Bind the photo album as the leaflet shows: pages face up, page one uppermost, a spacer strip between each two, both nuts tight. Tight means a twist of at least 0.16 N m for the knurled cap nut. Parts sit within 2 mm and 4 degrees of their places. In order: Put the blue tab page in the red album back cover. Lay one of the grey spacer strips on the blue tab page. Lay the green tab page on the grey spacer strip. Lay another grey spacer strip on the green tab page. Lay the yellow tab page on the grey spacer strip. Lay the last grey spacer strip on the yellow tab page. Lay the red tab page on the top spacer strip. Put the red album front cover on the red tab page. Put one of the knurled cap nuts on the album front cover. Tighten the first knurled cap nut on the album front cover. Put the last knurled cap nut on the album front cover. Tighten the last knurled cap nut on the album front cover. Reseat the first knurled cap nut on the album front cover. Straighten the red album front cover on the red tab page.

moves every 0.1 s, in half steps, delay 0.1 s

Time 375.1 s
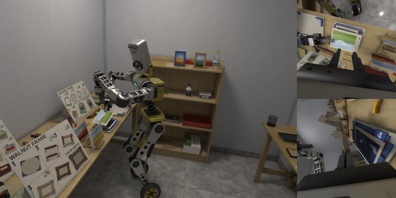C521 R417687663506522403497598522003e413631774 L417647631505596526481527405036e464622572

R517518507499500490500
R504514501
R501508498
R500502500500500500500
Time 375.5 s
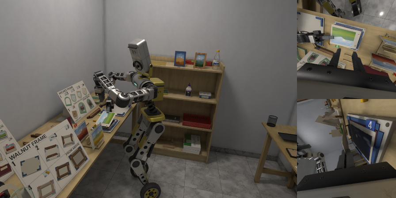C521 R421690664507522403504597522003e414633774 L417647631505596526481527405036e464622572

hold
hold
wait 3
R498504499500502500500
R497508501
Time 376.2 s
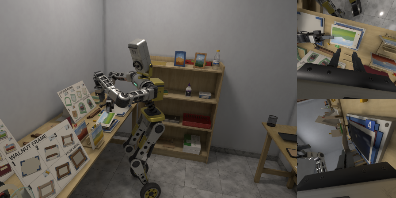C521 R421690664507522403504597522003e414633774 L417647631505596526481527405036e464622572

R499512502
R500514500
R500518500
R500520500
